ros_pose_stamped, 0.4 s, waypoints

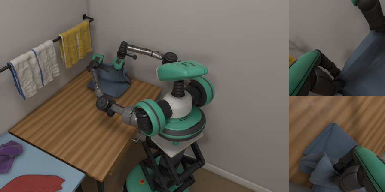R 635 -5 1020, 44 -46 -77, -26 76 -60, 0, tips 14 35 124, 22 51 126, 2 50 126, -12 47 121, -28 49 109. L 789 90 1020, 55 -31 -78, -47 66 -59, 3, tips 18 -32 125, 21 -50 126, 8 -49 127, -13 -47 121, -28 -88 110. Base. Camera -462 719 1952, 55 -50 -67, -61 -79 9
right_pose: {position: {x: 0.6346, y: -0.0055, z: 1.0200}, orientation: {x: -0.195, y: 0.921, z: -0.286, w: 0.177}}
right_gripper: {position: 0.0005}
right_thumb: {thumb_x: 0.0143, thumb_y: 0.0348, thumb_z: 0.1244}
right_index: {index_x: 0.0218, index_y: 0.0507, index_z: 0.1258}
right_middle: {middle_x: 0.0015, middle_y: 0.0498, middle_z: 0.1264}
right_ring: {ring_x: -0.0124, ring_y: 0.0469, ring_z: 0.1215}
right_little: {little_x: -0.0277, little_y: 0.0487, little_z: 0.1093}
left_pose: {position: {x: 0.7889, y: 0.0899, z: 1.0195}, orientation: {x: -0.326, y: 0.884, z: -0.254, w: 0.217}}
left_gripper: {position: 0.0028}
left_thumb: {thumb_x: 0.0178, thumb_y: -0.0321, thumb_z: 0.1247}
left_index: {index_x: 0.0212, index_y: -0.0504, index_z: 0.1257}
left_middle: {middle_x: 0.0084, middle_y: -0.0494, middle_z: 0.1268}
left_ring: {ring_x: -0.0127, ring_y: -0.0469, ring_z: 0.1213}
left_little: {little_x: -0.0278, little_y: -0.0876, little_z: 0.1097}
base: {forward: 0.0000, left: 0.0000, turn_left: 0.000}

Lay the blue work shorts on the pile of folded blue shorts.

right_pose: {position: {x: 0.5807, y: 0.0830, z: 0.9372}, orientation: {x: -0.184, y: 0.948, z: -0.211, w: 0.150}}
right_gripper: {position: 0.0000}
right_thumb: {thumb_x: 0.0190, thumb_y: 0.0705, thumb_z: 0.1073}
right_index: {index_x: 0.0181, index_y: 0.0285, index_z: 0.1144}
right_middle: {middle_x: 0.0048, middle_y: 0.0384, middle_z: 0.1201}
right_ring: {ring_x: -0.0114, ring_y: 0.0425, ring_z: 0.1192}
right_little: {little_x: -0.0275, little_y: 0.0495, little_z: 0.1093}
left_pose: {position: {x: 0.7364, y: 0.1795, z: 0.9374}, orientation: {x: -0.266, y: 0.930, z: -0.216, w: 0.136}}
left_gripper: {position: 0.0000}
left_thumb: {thumb_x: 0.0196, thumb_y: -0.0685, thumb_z: 0.1079}
left_index: {index_x: 0.0185, index_y: -0.0277, index_z: 0.1148}
left_middle: {middle_x: 0.0047, middle_y: -0.0381, middle_z: 0.1202}
left_ring: {ring_x: -0.0127, ring_y: -0.0473, ring_z: 0.1221}
left_little: {little_x: -0.0271, little_y: -0.0887, little_z: 0.1097}
base: {forward: -0.0002, left: 0.0001, turn_left: 0.000}
